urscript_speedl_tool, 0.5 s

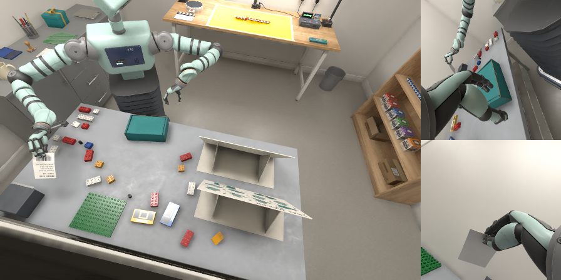R -649 734 401, 35 53 -77, -2 -82 -57, 0, tips 13 35 103, 19 42 105, 4 46 105. L -158 786 813, 4 99 -13, 95 0 31, 56, tips 13 -5 104, 18 -74 105, 3 -74 105. Base. Camera 1741, 6 82 57, 100 -7 0

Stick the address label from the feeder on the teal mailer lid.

speedl(in_tool([0.193, -0.051, 0.004, 0.06, 0.22, -0.15]), a=5) # right
rq_move(255) # right
set_thumb([0.000, 0.000, 0.000]) # right
set_index([-0.001, 0.003, 0.001]) # right
set_middle([0.000, 0.000, 0.000]) # right
speedl(in_tool([0.000, 0.001, 0.000, 0.00, 0.00, 0.00]), a=5) # left
rq_move(76) # left
set_thumb([0.000, 0.000, 0.000]) # left
set_index([0.000, 0.000, 0.000]) # left
set_middle([0.000, 0.000, 0.000]) # left
set_base([0.000, 0.000, 0.000])
